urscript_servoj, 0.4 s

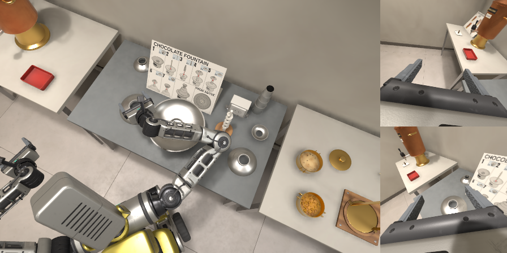R joints 105 71 -72 129 62 -72 -124, 482 -249 340, 91 10 -41, 11 -99 0, 101. L joints 147 48 -121 126 62 -87 -83, 481 257 339, 82 39 -41, 42 -91 0, 101. Torso joints 225. Base. Camera -51 -247 1263, 31 -17 -93, -45 -89 1
servoj([1.8344, 1.2455, -1.2529, 2.2557, 1.0757, -1.2557, -2.1658]) # right
rq_move(21) # right
servoj([2.5613, 0.8371, -2.1079, 2.2016, 1.0745, -1.5270, -1.4480]) # left
rq_move(21) # left
set_torso([0.225])
set_base([0.000, 0.000, 0.0000])

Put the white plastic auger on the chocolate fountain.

servoj([1.8335, 1.2468, -1.2532, 2.2556, 1.0751, -1.2540, -2.1661]) # right
servoj([2.5603, 0.8343, -2.1073, 2.1992, 1.0748, -1.5267, -1.4478]) # left
set_base([0.003, 0.000, -0.0546])
